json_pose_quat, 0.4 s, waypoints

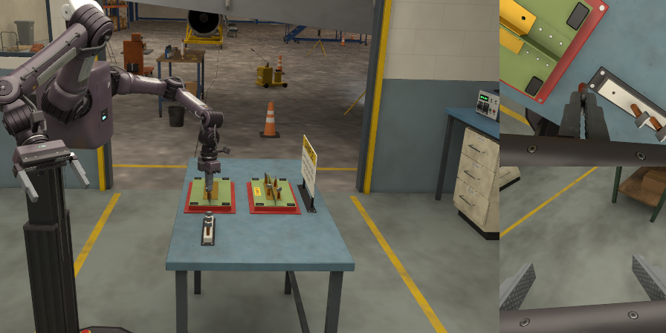R 227 -673 444, 59 -54 -60, -67 -74 1, 110. L 481 195 131, 1 0 -100, 56 -83 1, 5. Base. Camera 653 -1698 853, 0 95 -31, 100 2 3
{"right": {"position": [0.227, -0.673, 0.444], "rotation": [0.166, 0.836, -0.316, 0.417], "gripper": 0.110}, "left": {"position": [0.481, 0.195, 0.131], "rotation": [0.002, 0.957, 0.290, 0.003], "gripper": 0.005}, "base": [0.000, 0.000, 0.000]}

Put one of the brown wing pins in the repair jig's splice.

{"right": {"position": [0.227, -0.672, 0.445], "rotation": [0.166, 0.835, -0.316, 0.418]}, "left": {"position": [0.473, 0.257, 0.148], "rotation": [0.001, 0.870, 0.494, -0.002], "gripper": 0.000}}
